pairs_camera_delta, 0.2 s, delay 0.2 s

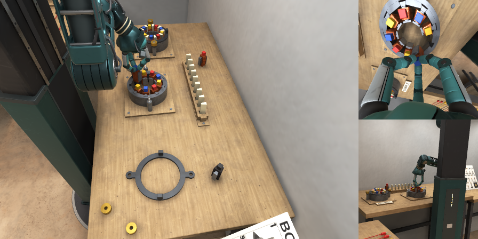R -163 -196 844, -3 58 82, -100 -1 -3, 8, tips 0 -13 150, 9 5 150, -12 7 151. Base. Camera 665, 5 -62 -78

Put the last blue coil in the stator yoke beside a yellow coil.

position x=-1 y=+18 z=+21 rotation rx=-0.4 ry=+0.8 rz=-0.7 grip=+4 thumb thumb_x=-1 thumb_y=+23 thumb_z=-15 index index_x=-19 index_y=-11 index_z=-13 middle middle_x=+28 middle_y=-22 middle_z=-26 | base forward=+0 left=+0 turn_left=+0.0
